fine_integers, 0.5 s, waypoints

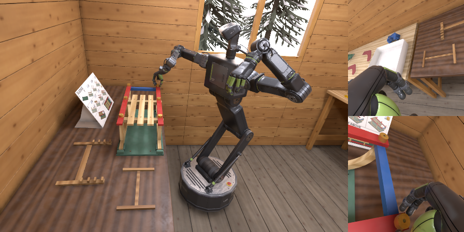R 350 -402 221, -1 1 -100, 45 -89 -1, 30, tips 15 24 124, 24 69 125, 6 70 125, -10 40 65, -21 39 59. L 363 401 480, 1 0 -100, -99 -17 -1, 33, tips 16 -23 124, 24 -71 126, 7 -71 125, -10 -40 66, -21 -39 60. Base. Camera 1078 1041 831, -47 -74 -48, -87 50 7
34973,-40189,22091,-30473,-7240,164,3024,1482,2426,12406,2415,6928,12531,650,6972,12513,-998,4038,6541,-2126,3934,5884,36274,40073,48043,-23932,20213,-53,3258,1559,-2321,12414,2381,-7104,12551,655,-7053,12508,-990,-4038,6567,-2147,-3865,5969,0,0,0

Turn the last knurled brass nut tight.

34843,-40204,22107,-23287,-21086,33,3051,1522,2466,12411,2413,6868,12529,649,6978,12510,-1006,4017,6591,-2091,3943,5922,36249,40021,48064,-23928,20207,-43,3274,1602,-2341,12488,2377,-7088,12548,621,-7114,12579,-995,-4057,6500,-2104,-3914,5929,3,5,-1
